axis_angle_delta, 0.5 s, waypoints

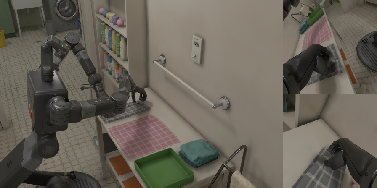R 631 138 769, 0 3 -100, 97 24 1, 34, tips 15 22 124, 21 71 125, 4 71 125, -12 72 121, -28 74 109. L 367 111 769, 0 0 -100, -14 99 0, 34, tips 15 -22 124, 21 -72 125, 4 -72 125, -12 -72 122, -28 -74 109. Base. Camera -90 -1461 1841, 37 78 -50, 90 -44 -2

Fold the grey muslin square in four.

right position: 0.2 -0.5 -0.6; rotation: -0.13 0.04 -0.99 7.1; gripper: 3.4; thumb: 0.0 0.0 0.0; index: 0.0 0.1 0.0; middle: 0.0 0.0 0.0; ring: 0.0 0.0 0.0; little: 0.0 0.0 -0.1
left gripper: 3.5; thumb: 0.0 0.0 0.0; index: 0.0 0.0 0.0; middle: 0.0 0.0 0.0; ring: 0.0 0.0 -0.1; little: 0.0 0.0 0.0
base: 0.0 0.0 0.0
